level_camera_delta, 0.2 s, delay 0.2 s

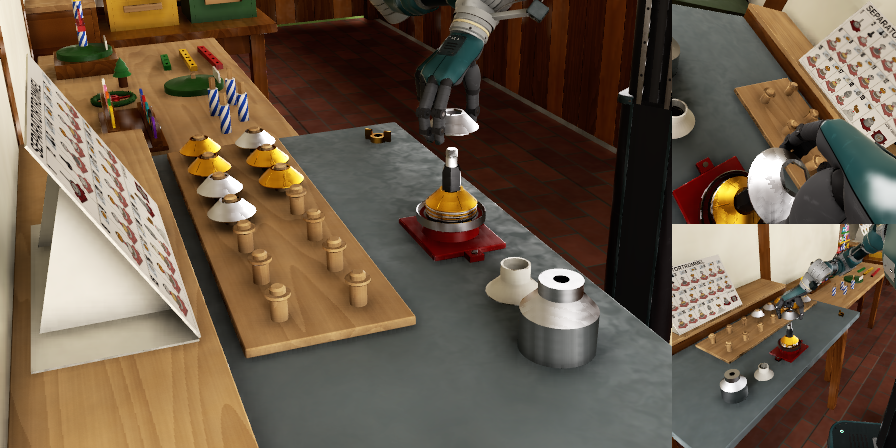R 158 435 1273, 0 100 -4, -70 -3 -71, 72, tips 15 3 124, 24 90 125, 6 88 125, -10 41 64, -22 39 58. Base. Camera 615, -2 42 91, 100 4 0

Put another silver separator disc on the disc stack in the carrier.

R499537499500498498498t500501500i500498500m500500500r500500500l500500500 B500500500
